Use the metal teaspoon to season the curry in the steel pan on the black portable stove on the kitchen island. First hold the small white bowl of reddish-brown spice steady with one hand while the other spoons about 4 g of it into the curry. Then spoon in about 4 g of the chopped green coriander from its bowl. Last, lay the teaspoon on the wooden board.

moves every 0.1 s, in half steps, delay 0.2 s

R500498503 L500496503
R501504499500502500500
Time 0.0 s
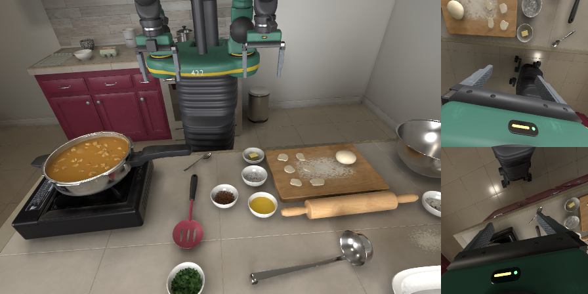C537 R443583460500600500600500492110e421488531 L533586465500600500400500508110e522485536

R506512495500506500460
R514528485500512500460 L499498501
R521546476500518500460
R529564466500526500460
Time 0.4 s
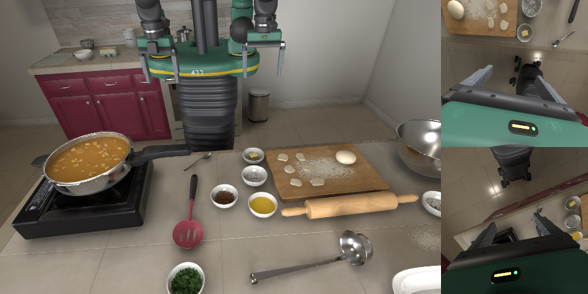C537 R444585459500600500599500489089e422489530 L533585466500600500400500508110e522485536

R538578458499530499465
R542584454497534500500
R542586454497536500500
R542588454497534500500
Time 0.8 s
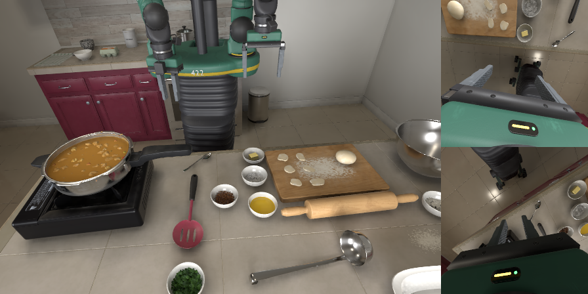C537 R451601451500600501595500469033e424495517 L533586465500600500400500508110e522485536

R543588453497534500500
R541588453497536500500
R541586453497536500500
R538578458499532499500
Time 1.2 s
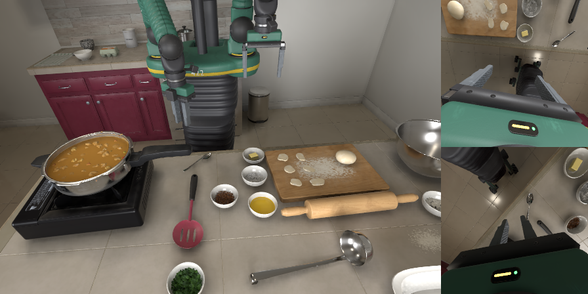C537 R460620440499600501584501445032e432508502 L533586465500600500400500508110e522485536

R533566465497526497500
R523550474496520498500
R514532482497514500500
R508514490497508500500
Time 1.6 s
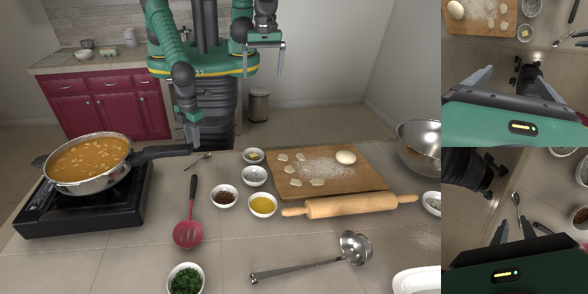C537 R468637431500600501570501428032e440525492 L533586465500600500400500508110e522485536

hold
R499498501499500499500
hold
hold
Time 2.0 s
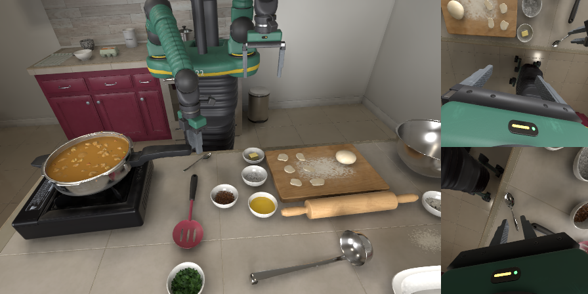C537 R469640429500600500566500425032e442530490 L533586465500600500400500508110e522485536

R499496501
hold
R498492504
hold
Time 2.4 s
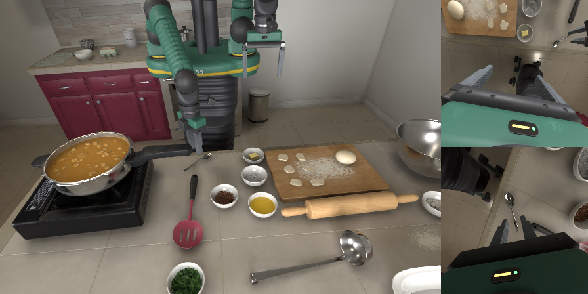C537 R469640429500600500566500425032e442530490 L533586465500600500400500508110e522485536

hold
hold
R496508501500500500494
R494522503
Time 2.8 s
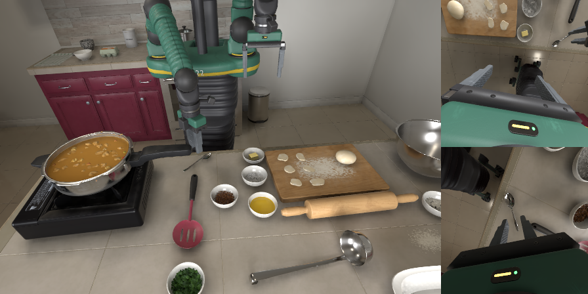C537 R469640430500600500566500425032e442529490 L533586465500600500400500508110e522485536

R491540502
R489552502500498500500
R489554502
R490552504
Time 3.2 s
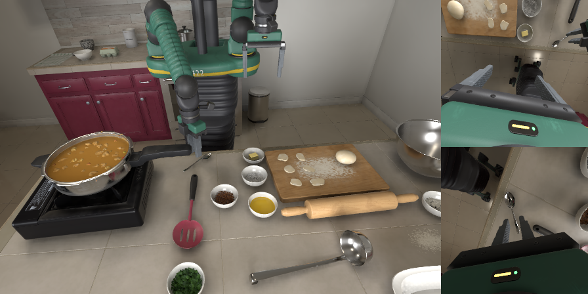C537 R468647430500600500566500425026e442532489 L533586465500600500400500508110e522485536

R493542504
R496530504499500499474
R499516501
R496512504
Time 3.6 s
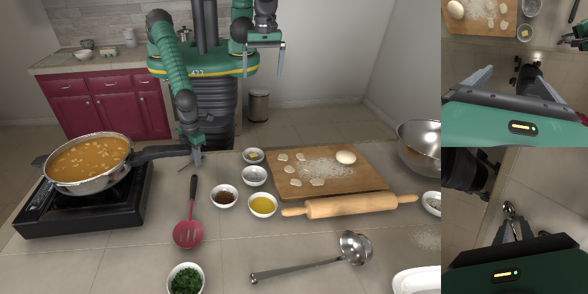C537 R467658430500600501567501425026e443540486 L533586465500600500400500508110e522485536

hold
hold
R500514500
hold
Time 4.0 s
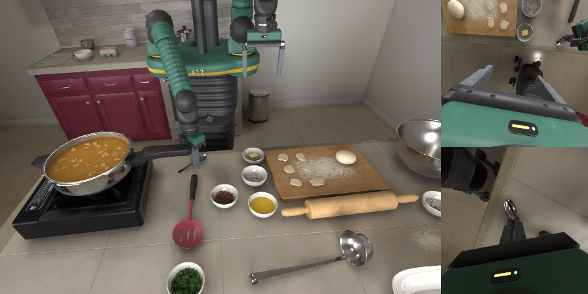C537 R467658430500600500567500425005e443541486 L533585466500600500400500508110e522485536

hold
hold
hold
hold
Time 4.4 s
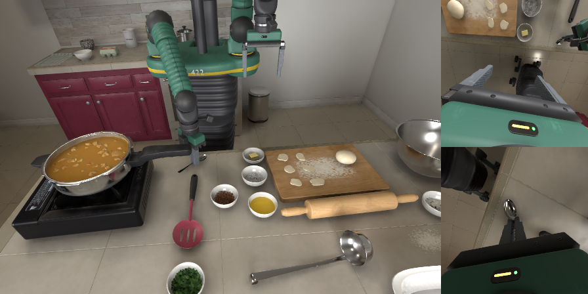C537 R467658430500600500567500425005e443541486 L533585466500600500400500508110e522485536

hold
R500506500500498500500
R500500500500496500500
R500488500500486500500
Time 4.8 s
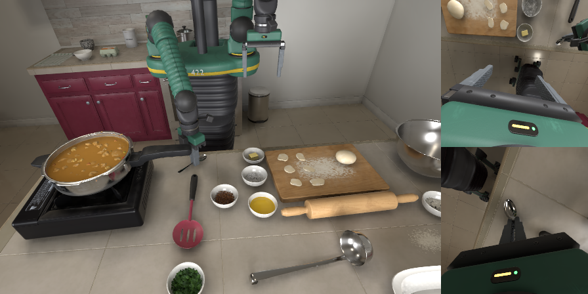C537 R467658430500600500567500425005e443541486 L533585466500600500400500508110e522485536

R500476503500472500500
R501470504500454500500
R501474504500438500500
R504480502500428500500
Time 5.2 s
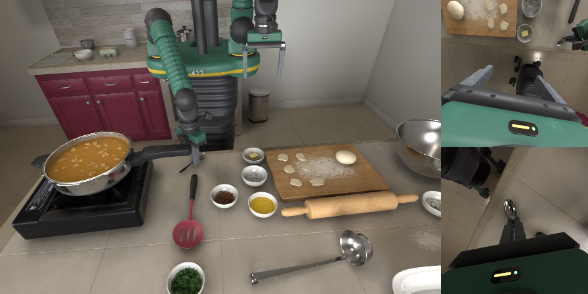C537 R467655429500600500577500437005e442539486 L533586465500600500400500508110e522485536

R507486499500422500500e478506493
R513492496500418500500
R514494495501418499500
R520496495500420500500
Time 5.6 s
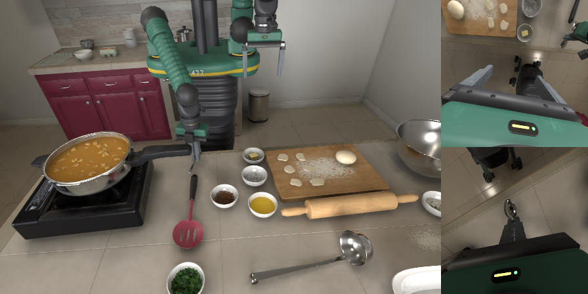C537 R469652429500600500599500487005e438538486 L533586465500600500400500508110e522485536

R523498496500420500500
R524498494499418499500
R523498496499418499500
R522498494499418499500
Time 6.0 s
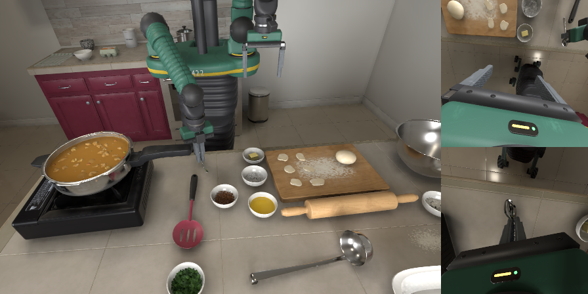C537 R473652428500600501588500547005e438542484 L533586465500600500400500508110e522485536

R522498494500418500500
R523498493500418500500
R524498494499418501500
R523498496497418500500
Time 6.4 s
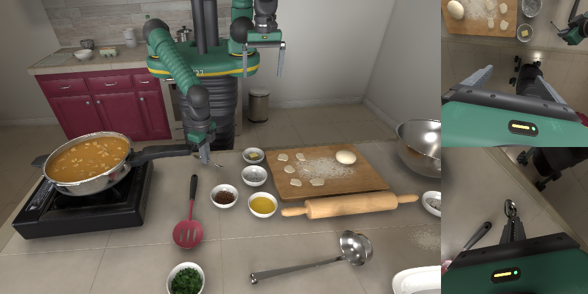C537 R478652426500600500544500590005e438547483 L533586465500600500400500508110e522485536

R523498496499420499500
R522498494500420500500
R522500494500418500500
R520502495499418499500
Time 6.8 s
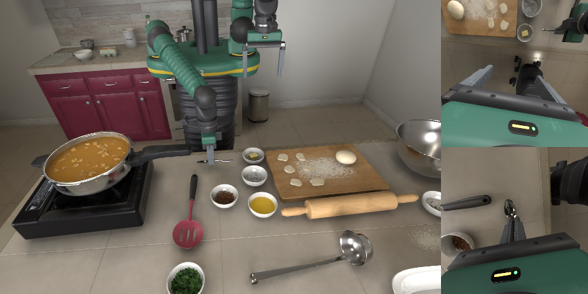C537 R483652424500600500492500600005e441553483 L533586465500600500400500508110e522485536

R517504495499418499500
R513504496497418500500
R507506499499420501500
R504508502500424500500
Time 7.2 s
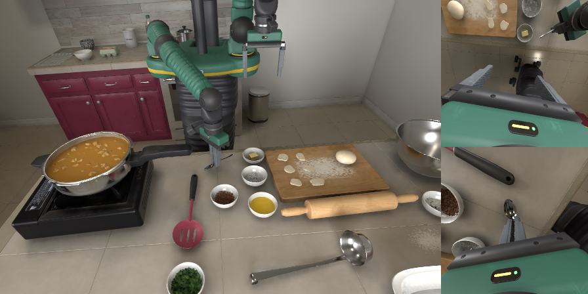C537 R488653422500600500430500572005e446560484 L533586465500600500400500508110e522485536

R500508503500434500500
R499504501499452499500
R500502503499470499500
R498500504500484500500
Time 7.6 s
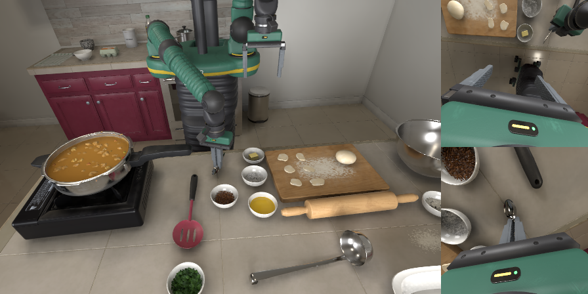C537 R490656422500600500404500527005e448565485 L533586465500600500400500508110e522485536

hold
hold
hold
hold
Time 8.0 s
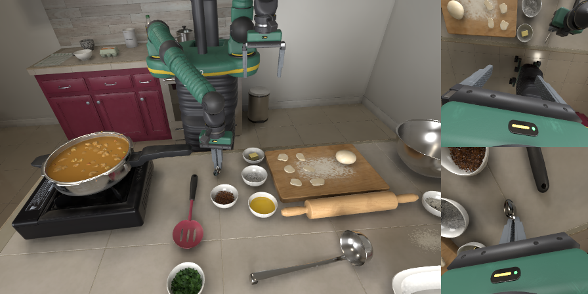C537 R490656422500600500401500516005e449566485 L533586465500600500400500508110e522485536

hold
hold
R497496506
hold
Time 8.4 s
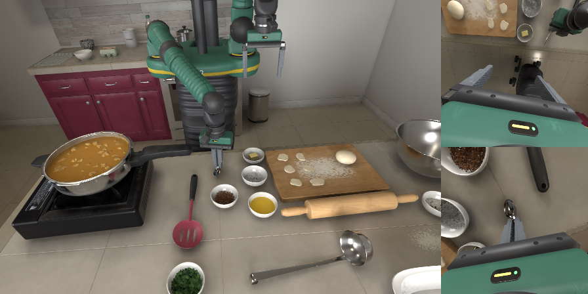C537 R490656422500600500401500517005e449566485 L533586465500600500400500508110e522485536

hold
R497500503
R497504503
hold
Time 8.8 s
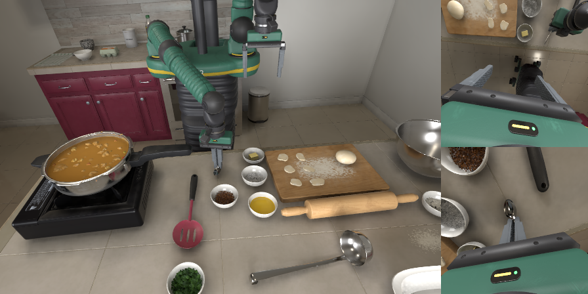C537 R490656422500600500401500517005e448565485 L533586465500600500400500508110e522485536

R498500504500500500521
hold
hold
hold
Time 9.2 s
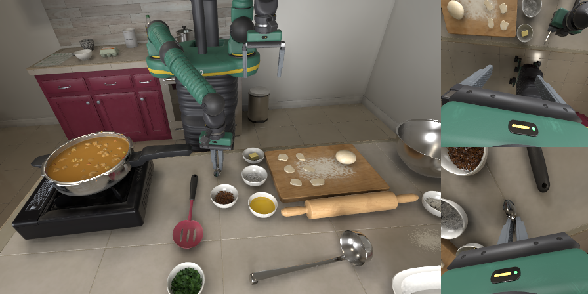C537 R490657422500600500401500517018e449567485 L533586465500600500400500508110e522485536

hold
hold
hold
hold
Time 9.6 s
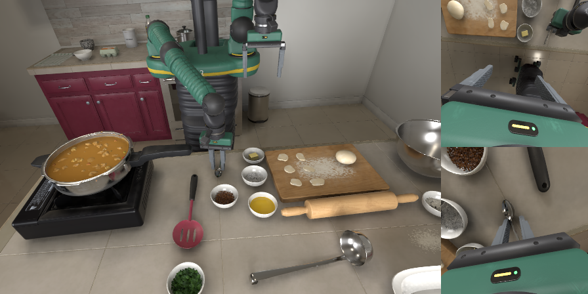C537 R490657422500600500401500517026e449567485 L533586465500600500400500508110e522485536

hold
Re492510500
hold
Re492516500
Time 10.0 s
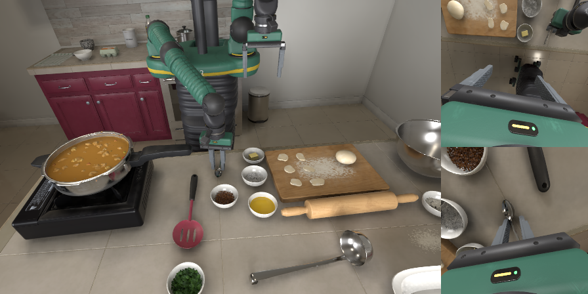C537 R490657422500600500401500517026e449567485 L533586465500600500400500508110e522485536

R497496503497500500500
R500492503491500502500
R501486507483500502500
R504484513473500503500e450434486
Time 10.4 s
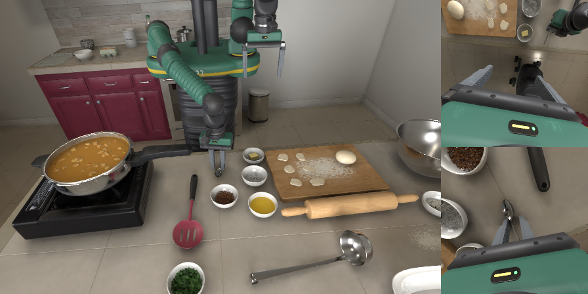C537 R490657422500600499401500517026e446568484 L533586465500600500400500508110e522485536

R503484516464500505500e463428495
R503484519457500506500e490428504
R502488520454500509500
R500490518454500509500
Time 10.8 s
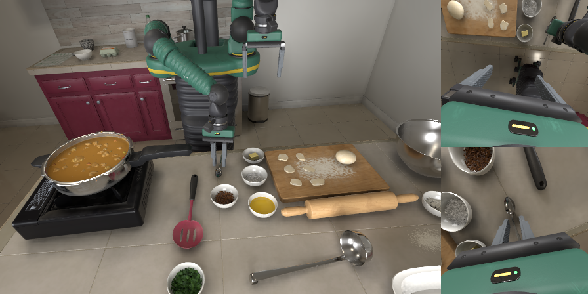C537 R491655424496597476401500517026e438555482 L533586465500600500400500508110e522484536

R501490516453500508500
R499492511453502508500e554486521
R498494507454502506500e552512515
R498494504457500506500e541528509
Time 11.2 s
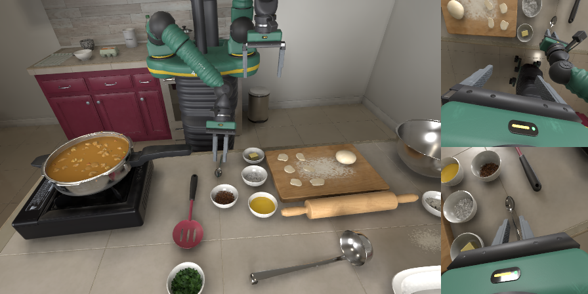C537 R491653427491582444401500516026e445542486 L533586465500600500400500508110e522485536

R500494503460500506500e527542503
R500496506471500504500e517544498
R500496506481500503500
hold
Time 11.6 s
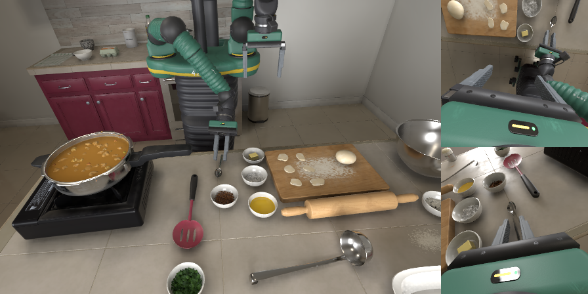C537 R491653428487562422401500516026e453547488 L533586465500600500400500508110e522485536

hold
hold
hold
R499498501
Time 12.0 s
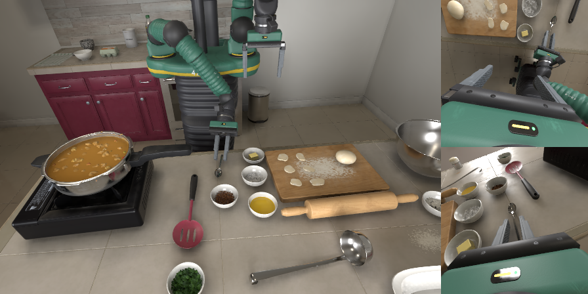C537 R492652428487557419401500516026e455550489 L533586465500600500400500508110e522485536

hold
R499498501
hold
hold
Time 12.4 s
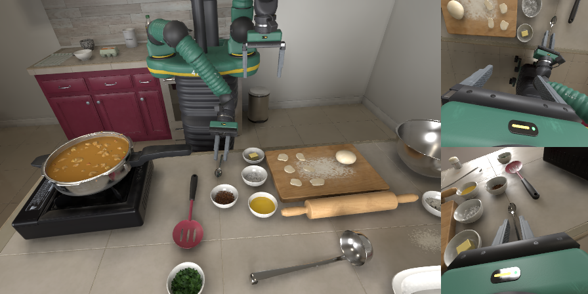C537 R492653428487557419401500516026e455550489 L533586465500600500400500508110e522485536

R496502501
R496506501499500499500
R496508501e496516496
R494510503
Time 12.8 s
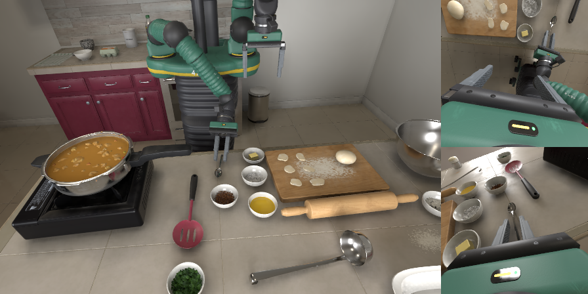C537 R491653428487557419401500516026e455550489 L533586465500600500400500508110e522485536

hold
R499498501500498500500
hold
R497498503500500500474
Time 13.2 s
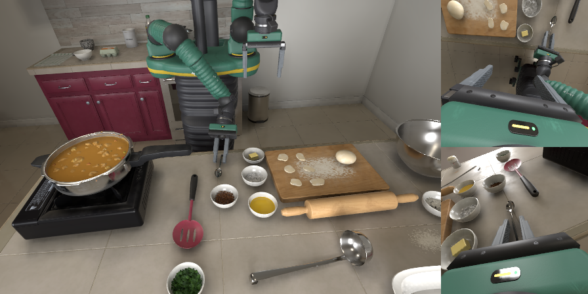C537 R491655428487557419401500516026e454553488 L533586465500600500400500508110e522485536

R497498503
hold
hold
hold
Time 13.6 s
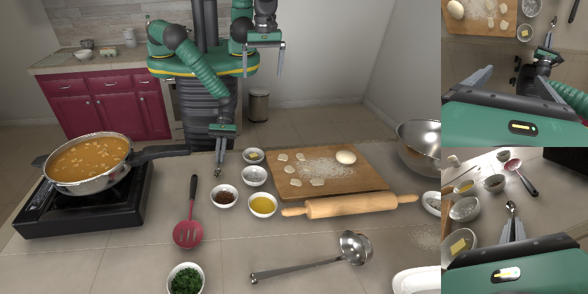C537 R491655428487557419401500516007e454553488 L533586465500600500400500508110e522485536

hold
hold
hold
hold
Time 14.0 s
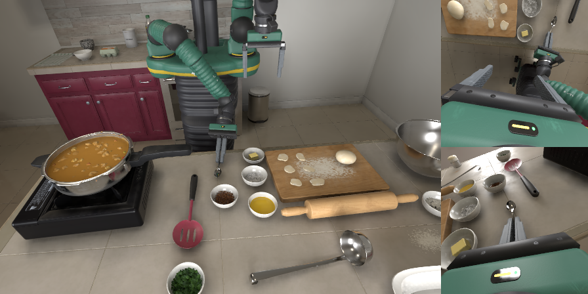C537 R491655428487557419401500516006e454553488 L533586465500600500400500508110e522485536

hold
hold
hold
R499496501500500500511
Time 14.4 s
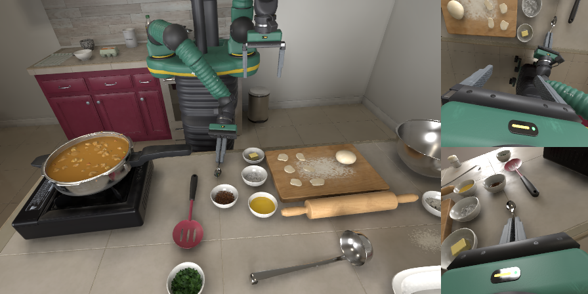C537 R491655428487557419401500516006e454553488 L533586465500600500400500508110e522485536

hold
hold
hold
hold
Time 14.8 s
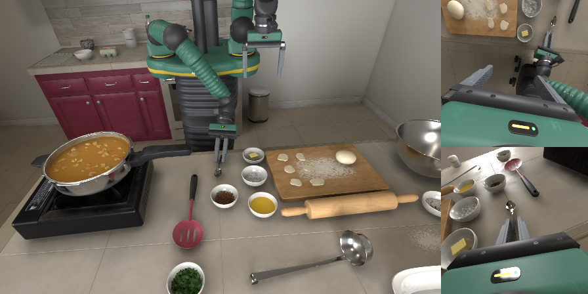C537 R491655428487557419401500516017e454553488 L533586465500600500400500508110e522485536

hold
hold
R499498501500494500500
R501498501500488500500
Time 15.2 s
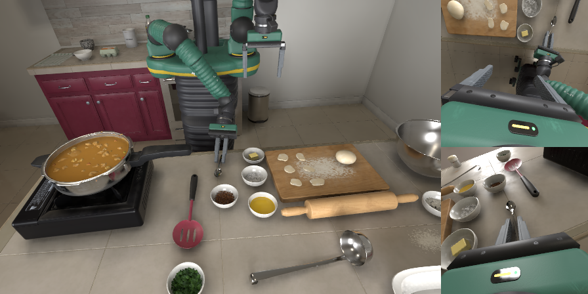C537 R491655428487557419401500516017e454553488 L533586465500600500400500508110e522485536

R500498503500490500500
hold
hold
hold
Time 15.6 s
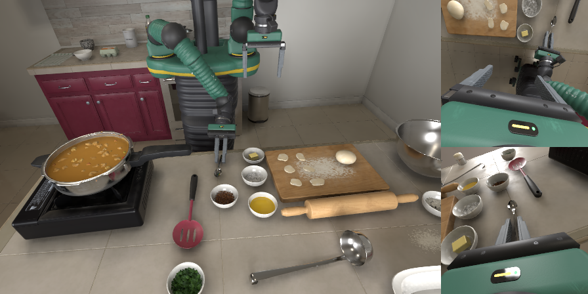C537 R491655427492557418400500510017e453551488 L533586465500600500400500508110e522485536

R497498503500500500483
hold
hold
hold
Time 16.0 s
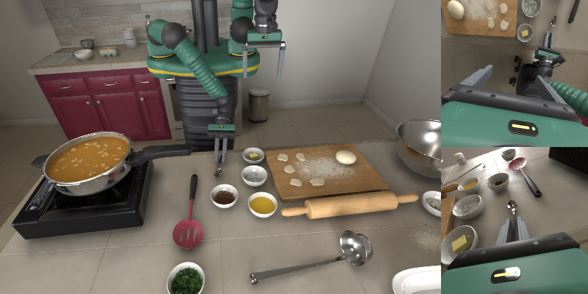C537 R491655428492557418400500510009e453551488 L533586465500600500400500508110e522485536

hold
hold
hold
hold
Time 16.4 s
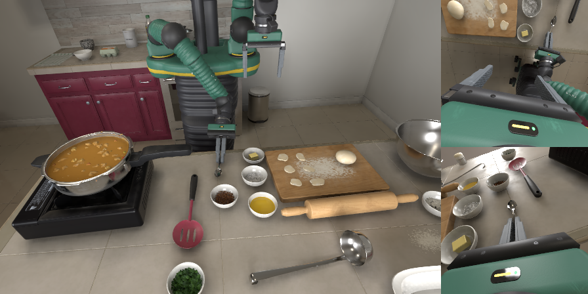C537 R491655428492557418400500510006e453551488 L533586465500600500400500508110e522485536

hold
hold
R499490501
R497478503
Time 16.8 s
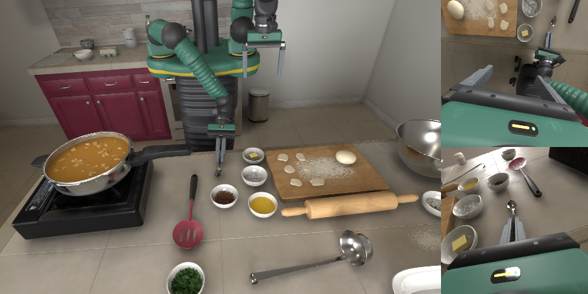C537 R491655428492557418400500510006e453551488 L533586465500600500400500508110e522485536

R496460504503502497500
R492444510506506497500
R486428521513512496500e473434506
R478416533522520494500e460422509
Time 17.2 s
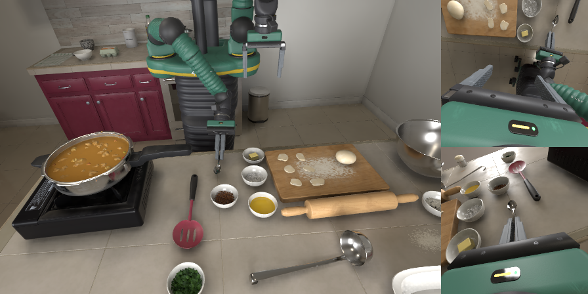C537 R491650428492559419401501511006e452547488 L533586465500600500400500508110e522485536

R470408541530526492500e451412517
R464406546534532490500e445414523
R462414545534532490500
R467426538530528492500
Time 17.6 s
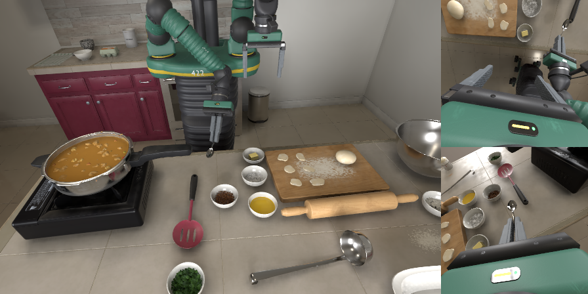C537 R486632435484572433404503526006e444530490 L533586465500600500400500508110e522485536

R477446529524520494500
R486464518516512497500
R492480510507506499500
hold
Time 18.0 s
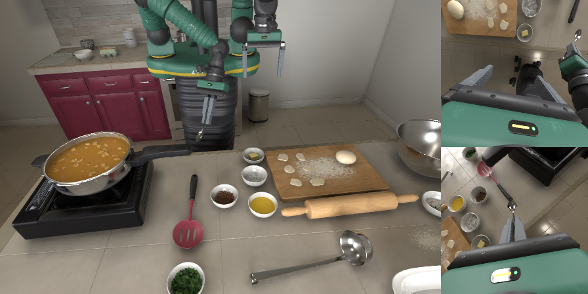C537 R480619442478584450409501542006e434517495 L533586465500600500400500508110e522485536

hold
hold
hold
B505504502
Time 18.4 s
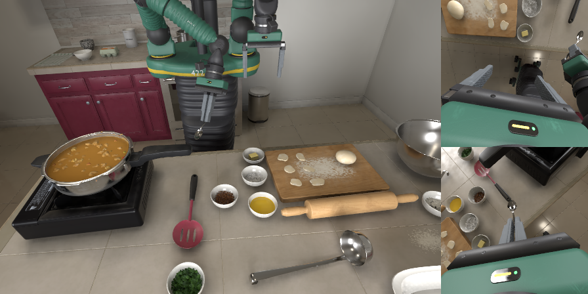C537 R479617443477586454411500545006e433516496 L533586465500600500400500508110e522485536

B514510505
B524517508
B532523511
R510504491 B539529514
